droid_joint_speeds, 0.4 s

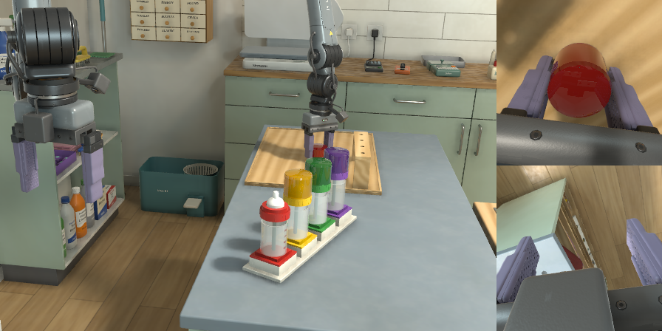R joints 1 1 30 114 0 -116 40, 369 -436 282, 0 0 -100, -94 -35 0, 94. L joints 45 72 -124 80 -11 -3 -104, 177 560 30, 0 0 -100, -43 -90 0, 54. Torso joints 719. Base. Camera 1056 -884 605, -58 74 -35, 78 63 2

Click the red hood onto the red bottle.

[0.00, 0.00, 0.00, 0.00, 0.00, 0.00, 0.00, 0.00, 0.21, 0.20, 0.07, 0.41, -0.26, -0.23, -0.03, 0.51, 0.000, 0.000, 0.000, 0.000]
